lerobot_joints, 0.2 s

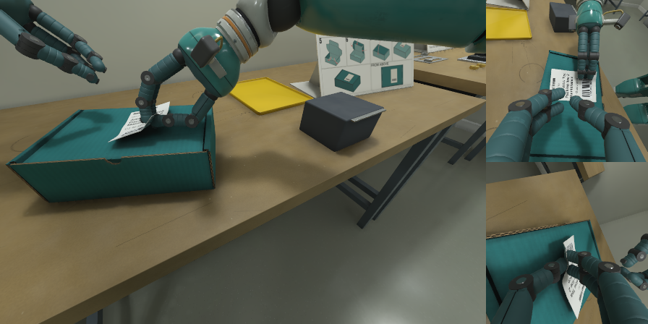R joints 72 25 -58 74 111 -60 -42, 451 134 107, -26 77 -58, 18 63 76, 0, tips 0 -6 144, 12 5 146, -12 6 146. L joints 68 76 -61 87 133 -67 28, 492 235 163, -1 -71 -70, -97 -16 18, 6, tips 0 12 145, 12 -11 147, -12 -11 146. Torso joints 474. Base. Head 0 40. Camera 192 0 235, 77 0 -64, 0 -100 0
{"right_j1.pos": 72.4, "right_j2.pos": 25.3, "right_j3.pos": -58.4, "right_j4.pos": 73.7, "right_j5.pos": 111.3, "right_j6.pos": -60.0, "right_j7.pos": -42.2, "right_grip.pos": 0, "right_thumb_x.pos": 0.0, "right_thumb_y.pos": -6.2, "right_thumb_z.pos": 144.2, "right_index_x.pos": 11.5, "right_index_y.pos": 4.8, "right_index_z.pos": 146.0, "right_middle_x.pos": -11.5, "right_middle_y.pos": 6.1, "right_middle_z.pos": 146.2, "left_j1.pos": 68.3, "left_j2.pos": 75.7, "left_j3.pos": -61.1, "left_j4.pos": 86.9, "left_j5.pos": 133.4, "left_j6.pos": -66.8, "left_j7.pos": 27.6, "left_grip.pos": 5, "left_thumb_x.pos": 0.0, "left_thumb_y.pos": 12.3, "left_thumb_z.pos": 145.4, "left_index_x.pos": 11.5, "left_index_y.pos": -10.6, "left_index_z.pos": 146.9, "left_middle_x.pos": -11.5, "left_middle_y.pos": -11.3, "left_middle_z.pos": 146.3, "t1.pos": 473.8, "forward.pos": 0.0, "left.pos": 0.0, "turn_left.pos": 0.0, "pan.pos": 0.2, "tilt.pos": 40.1}

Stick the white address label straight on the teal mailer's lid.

{"right_j1.pos": 72.4, "right_j2.pos": 25.4, "right_j3.pos": -58.4, "right_j4.pos": 73.8, "right_j5.pos": 111.3, "right_j6.pos": -60.0, "right_j7.pos": -42.1, "right_grip.pos": 0, "right_thumb_x.pos": 0.0, "right_thumb_y.pos": 8.8, "right_thumb_z.pos": 136.1, "right_index_x.pos": 11.5, "right_index_y.pos": -9.7, "right_index_z.pos": 139.0, "right_middle_x.pos": -11.5, "right_middle_y.pos": -10.6, "right_middle_z.pos": 137.3, "left_j1.pos": 67.5, "left_j2.pos": 65.3, "left_j3.pos": -57.9, "left_j4.pos": 77.4, "left_j5.pos": 133.1, "left_j6.pos": -75.7, "left_j7.pos": 6.0, "left_grip.pos": 5, "left_thumb_x.pos": 0.0, "left_thumb_y.pos": 13.0, "left_thumb_z.pos": 145.5, "left_index_x.pos": 11.5, "left_index_y.pos": -10.7, "left_index_z.pos": 146.8, "left_middle_x.pos": -11.5, "left_middle_y.pos": -11.2, "left_middle_z.pos": 146.3, "t1.pos": 473.5, "forward.pos": -0.1, "left.pos": 0.1, "turn_left.pos": 0.0, "pan.pos": 0.1, "tilt.pos": 40.1}
